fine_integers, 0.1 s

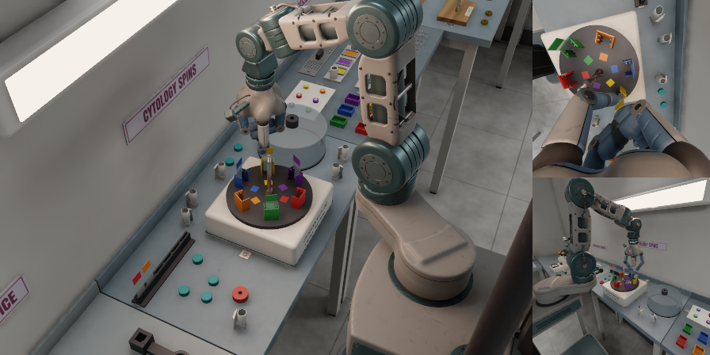R 497 -161 189, 0 0 -100, 55 -84 0, 21, tips 0 -20 157, -23 0 96, 0 20 157, 16 0 128. Base. Camera 25 736 1055, 33 -64 -69, -89 -45 -1
49743,-16072,18924,30062,8954,19,2090,0,-1991,15733,-2253,0,9639,0,1999,15732,1565,0,12793,0,0,0

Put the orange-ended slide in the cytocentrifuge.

51395,-10881,20616,29268,11285,25,2072,0,-2071,15734,-2337,0,9787,0,1986,15734,1879,0,12468,9,0,3
